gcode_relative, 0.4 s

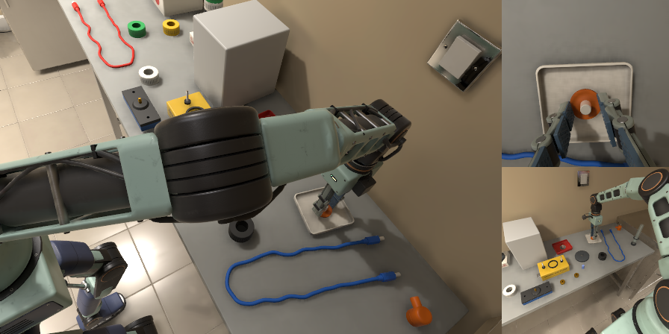R 637 -179 34, 0 -1 -100, 100 -5 0, 35. Base. Camera 219 -313 675, 41 40 -82, 82 -56 14

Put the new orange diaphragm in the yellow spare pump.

G91 G1 X0.0 Y0.0 Z0.3 A0.0 B0.0 C0.0 S8.7
